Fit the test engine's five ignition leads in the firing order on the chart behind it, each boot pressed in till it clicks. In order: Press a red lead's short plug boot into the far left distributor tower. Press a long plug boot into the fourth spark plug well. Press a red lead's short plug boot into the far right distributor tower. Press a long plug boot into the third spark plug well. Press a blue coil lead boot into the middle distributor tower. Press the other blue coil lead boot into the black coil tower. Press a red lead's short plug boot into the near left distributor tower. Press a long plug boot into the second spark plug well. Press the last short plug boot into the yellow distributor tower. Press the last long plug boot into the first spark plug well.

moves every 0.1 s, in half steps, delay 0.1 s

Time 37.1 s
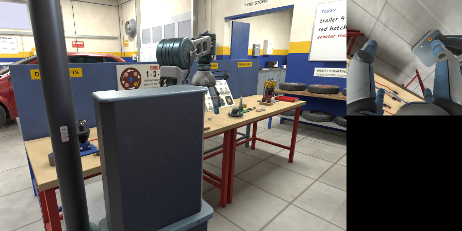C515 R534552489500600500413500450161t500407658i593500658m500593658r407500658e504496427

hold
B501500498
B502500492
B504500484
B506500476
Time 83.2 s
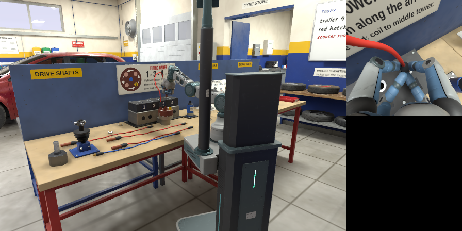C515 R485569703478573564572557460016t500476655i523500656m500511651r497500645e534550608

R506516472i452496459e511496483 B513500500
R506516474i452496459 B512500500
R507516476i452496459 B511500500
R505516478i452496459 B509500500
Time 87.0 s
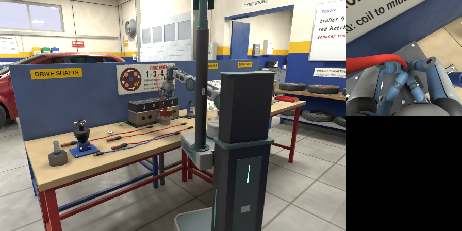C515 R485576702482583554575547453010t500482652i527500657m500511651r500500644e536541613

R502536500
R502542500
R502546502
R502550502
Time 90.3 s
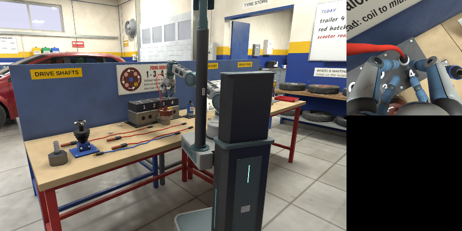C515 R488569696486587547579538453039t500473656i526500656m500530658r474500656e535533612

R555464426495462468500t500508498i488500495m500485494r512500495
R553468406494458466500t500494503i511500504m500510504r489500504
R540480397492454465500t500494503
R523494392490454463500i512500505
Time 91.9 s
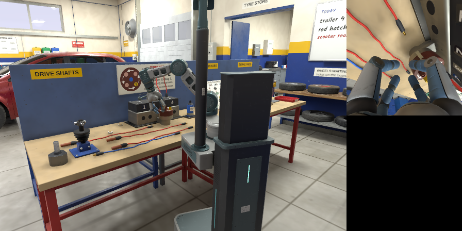C515 R473590626532590529554457573037t500472658i528500657m500528657r472500657e510513579

R422586509485456469500
R438574518488460472500
R456556522491466477500
R474536520492474483500
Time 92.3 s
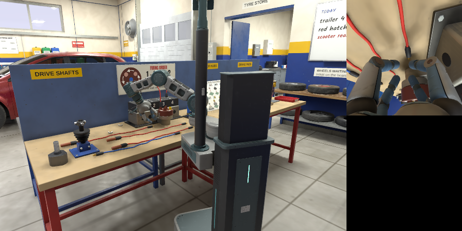C515 R459607628543585531519458589037t500472658i528500657m500528657r472500657e482527577

R487520513495482489500
R495508505499490494500
R498500502500496498500
hold
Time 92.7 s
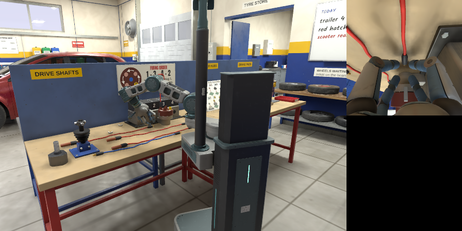C515 R457611630546583533506460592037t500471658i528500657m500528657r472500657e473535575

hold
R500514502e504494501
R500528502e505498503
R500530502502498500500e505502503
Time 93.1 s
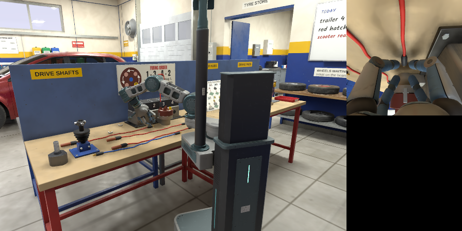C515 R457613630546582533506460591037t500472658i528500657m500528657r472500657e473535575

R500524500t500505500i495500500m500496500r505500500e505504503
R500516500500500502500
R498510502t500505500i495500500
Rt500504500i496500500m500496500r505500500
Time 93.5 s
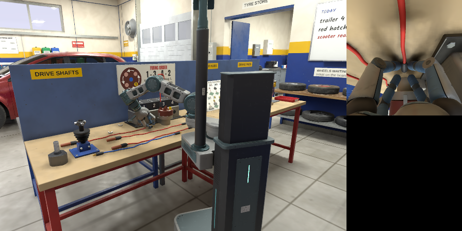C515 R457617630545582534506459591029t500477657i524500657m500525657r475500657e474536576

Rt500498500i502500500m500496500
Rt500499500i501500500m500501500r501500500
Rt500513494i480500490m500482490r519500490
Rt500525485i463500475m500464475r536500474
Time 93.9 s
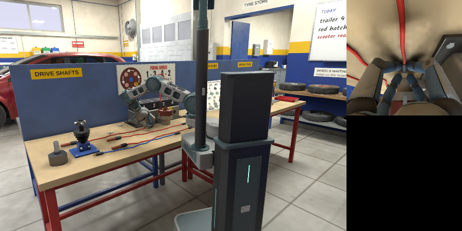C515 R456617630545583534506460591025t500478656i522500656m500522657r479500657e474536576

Rt500534476i452500459m500455461r545500460
Rt500531478i455500461m500467471r532500470
Rt500526484i460500470m500473479r526500479
R502492500t500521488i467500477m500479485r519500485
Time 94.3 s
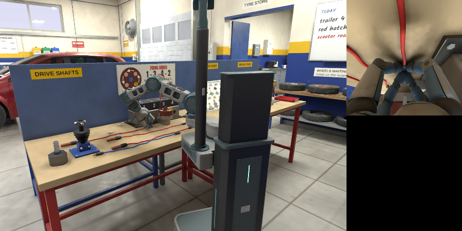C515 R456618631545583534506460591008t500482654i519500655m500509650r493500650e474536576

R502482500t500516492i473500484m500486492r513500492
R500470500t500513494i478500488m500490495r509500495
R500462500m500490494r509500494
R500454500
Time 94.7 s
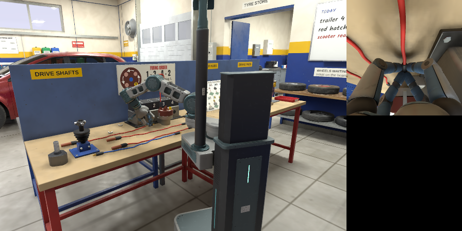C515 R456613631545583534506460591010t500481655i520500656m500510651r491500651e474535575

R500454500
R500470498t500516492i474500485m500486492r513500492
Rt500519489i469500480m500482487r518500487
Ri470500481m500482488r517500488
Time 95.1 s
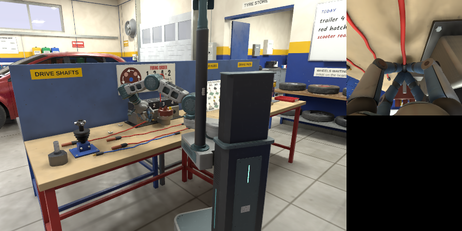C515 R456606630545583534506460591010t500481655i519500656m500510651r492500651e473533573

Rt500514493i477500487m500489493r510500493
hold
hold
R510478498499500513500e550432505
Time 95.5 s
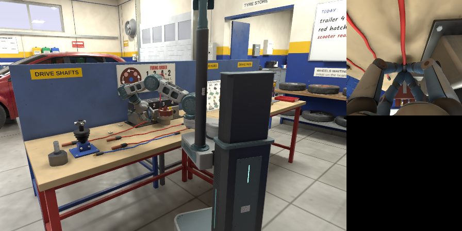C515 R456606631545582534506460591010t500481655i520500656m500510651r491500651e472533573

R521456493497500525500e607380511
R546442484493502541500t500517491i472500483m500484490r515500490e658362518
R552442478489506550500t500522487i465500476m500477484r522500484
R558446477484510555500t500526484i461500471m500473479r526500479
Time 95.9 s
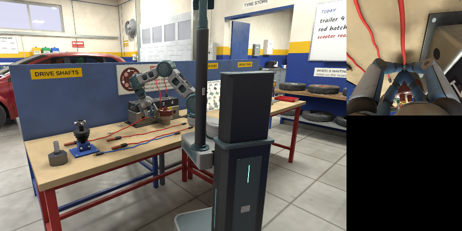C515 R461598629528591532514463592010t500481655i519500656m500510651r492500651e491514575

R559450480480510556500t500528480i458500465m500470474r529500474
R555454488476512557500t500531478i455500460m500467470r532500470
R550456495474514555500
R548458502471516554500
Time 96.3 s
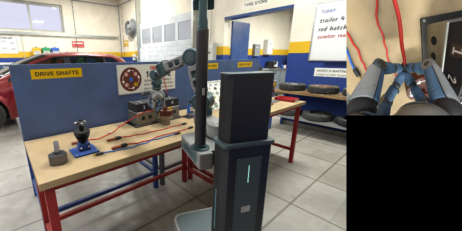C515 R472588625492598519532485593008t500483654i519500655m500509651r493500650e529498576

R543462507469516554500
R540464515469516552500
R538464522468516550500
R536464533466516551500
